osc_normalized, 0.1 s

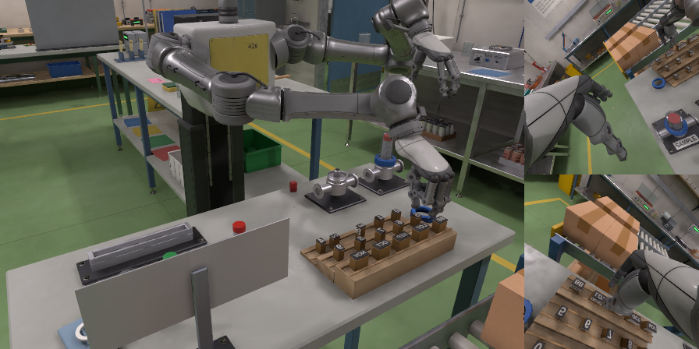R 851 -3 124, 0 0 -100, 100 -6 0, 13, tips 15 30 134, 17 70 135, 7 47 81, -11 43 71. L 598 312 272, 0 0 -100, -100 0 0, 104, tips 9 10 133, 25 -112 135, 7 -113 135, -11 -113 131. Base. Camera 1262 -680 548, -75 50 -44, 56 83 -1

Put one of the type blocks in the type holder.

[0.001, -0.002, -0.034, 0.000, 0.000, 0.000, 0.76, 0.000, 0.000, 0.000, 0.000, 0.000, 0.000, 0.000, 0.000, 0.000, 0.000, 0.000, 0.000, 0.000, 0.000, 0.000, 0.000, 0.000, 0.000, -1.00, 0.000, 0.000, 0.000, 0.000, 0.000, 0.000, 0.000, 0.000, 0.000, 0.000, 0.000, 0.000, 0.000, 0.000, 0.000]
